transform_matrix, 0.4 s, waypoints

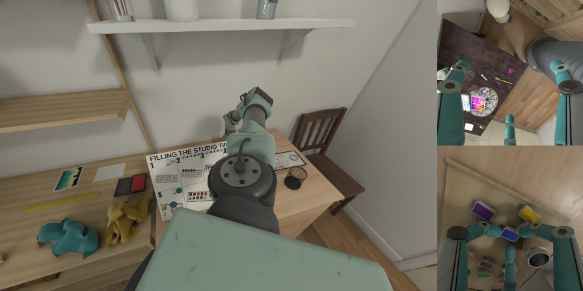R 160 -750 19, -2 2 -100, -45 89 3, 32, tips 0 -24 132, 21 12 132, -21 12 132. L 398 389 466, 0 0 -100, 0 -100 0, 142, tips 0 82 147, 71 -41 147, -71 -41 147. Base. Head -74 42. Camera 46 -83 684, 20 -71 -67, -96 -27 0
right matrix: -0.891 -0.454 -0.017 0.160 -0.454 0.891 0.023 -0.750 0.005 0.028 -1.000 0.019; gripper: 0.032; thumb: 0.000 -0.024 0.132; index: 0.021 0.012 0.132; middle: -0.021 0.012 0.132
left matrix: 1.000 0.000 -0.002 0.398 0.000 -1.000 0.000 0.389 -0.002 0.000 -1.000 0.466; gripper: 0.142; thumb: 0.000 0.082 0.147; index: 0.071 -0.041 0.147; middle: -0.071 -0.041 0.147
base: 0.000 0.000 0.000
head: -1.300 0.734

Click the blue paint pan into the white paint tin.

right matrix: -0.891 -0.454 -0.017 0.159 -0.454 0.891 0.021 -0.751 0.005 0.027 -1.000 0.016; gripper: 0.024; thumb: 0.000 -0.020 0.132; index: 0.017 0.010 0.132; middle: -0.017 0.010 0.132
left matrix: 1.000 0.000 -0.001 0.398 0.000 -1.000 -0.001 0.389 -0.001 0.001 -1.000 0.466
